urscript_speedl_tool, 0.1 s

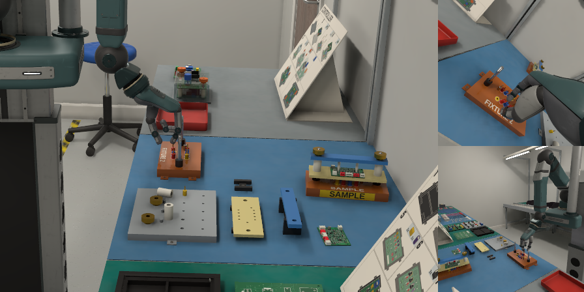R -102 620 1639, 6 100 0, 100 -6 -2, 8, tips 15 30 124, 15 63 125, 7 43 74. Base. Camera 679, 1 36 93, 100 -4 0

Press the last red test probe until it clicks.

speedl(in_tool([0.012, 0.008, 0.000, 0.00, 0.00, 0.00]), a=5)
rq_move(235)
set_thumb([0.000, 0.000, 0.000])
set_index([0.000, 0.000, 0.000])
set_middle([0.000, 0.000, 0.000])
set_base([0.000, 0.000, 0.00])
